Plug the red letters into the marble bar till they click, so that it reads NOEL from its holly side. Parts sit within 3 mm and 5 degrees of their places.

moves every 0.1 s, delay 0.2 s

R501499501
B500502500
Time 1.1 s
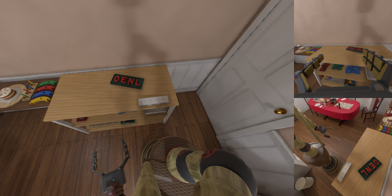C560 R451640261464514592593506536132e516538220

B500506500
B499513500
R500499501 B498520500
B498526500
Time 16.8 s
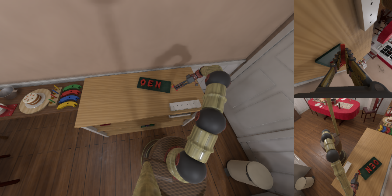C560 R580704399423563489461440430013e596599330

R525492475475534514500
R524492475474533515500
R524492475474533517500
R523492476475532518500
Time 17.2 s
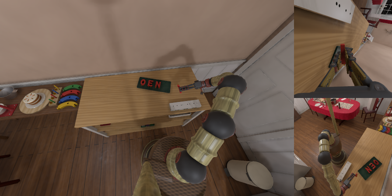C560 R591701390412546510453414479013e608596321

R522493476475531519500
R522492476476530520500
R521493475476530522500
R521492475477530523500
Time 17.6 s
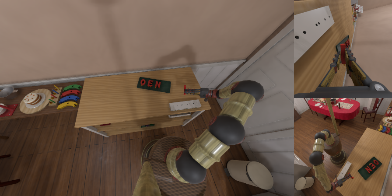C560 R600699381412530537479406528013e618594310

R519493476478529524500
R519493477480529525500
R517494477481529527500
R517494477482528528500
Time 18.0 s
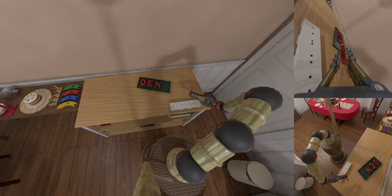C560 R608697373423519561521418553013e624591302

R516495478484528529500
R515496480486528529500
R512497481488528530500
R510499483489527529500
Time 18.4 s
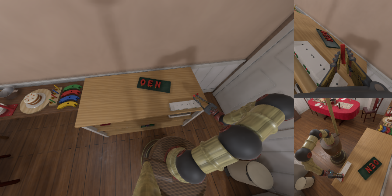C560 R616695363451510587575454548013e629588290

R506502486492524526500
R503505490495519521500
R499508495497513514500
R498509497498507508500
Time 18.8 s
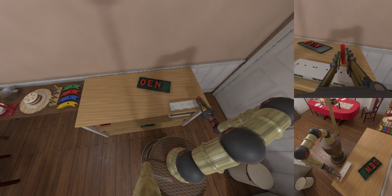C560 R620696358479508597597491522013e629587287

R497506498499503503500
hold
hold
hold
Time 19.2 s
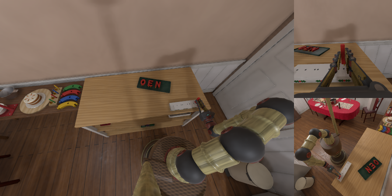C560 R619700357485508599599499515013e629590288

hold
R499499500
R497498501
R497498501
hold
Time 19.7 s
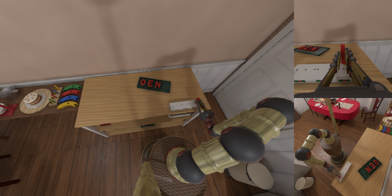C560 R619700357485508599599499515013e629590288

hold
R498504500501501500500
R497509501
R497510501
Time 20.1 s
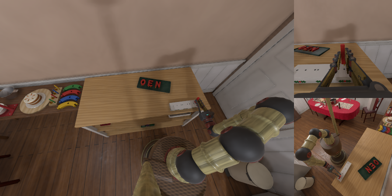C560 R619699357485508599599499515013e629590289

R498507501
R499504500
R499503499
R499503499
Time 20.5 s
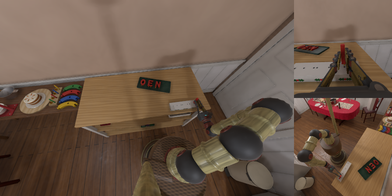C560 R618704358486507599599499514013e630595290

R498503499500501500500
R498503500
R499504500
hold
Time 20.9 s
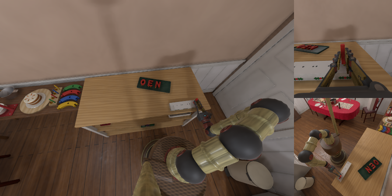C560 R618705358486507599599499514013e630597291

hold
hold
R499498500
hold
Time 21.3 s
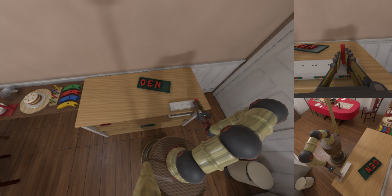C560 R618707358487508599599499514013e630598291

R499499500
R499502500
R499505500500500500500
R498506499498500499500
R498506499497500499500
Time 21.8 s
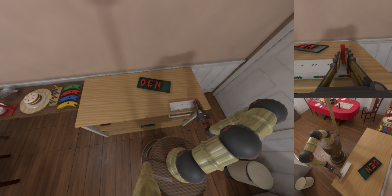C560 R618708358487507599599499514013e631599292

R498508499496500500500
R498508499495500501500
hold
R498508500
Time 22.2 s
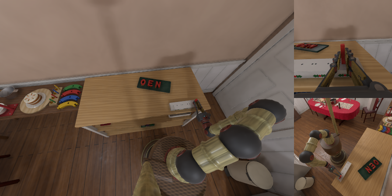C560 R619708359486507599599498514013e632600293

hold
hold
R498505500497500500500
R498502501499500500500
R498499501
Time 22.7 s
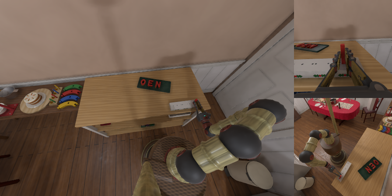C560 R619708359486508599599498514013e632600293

R499496501500500500500
hold
Re501499505
R499496501
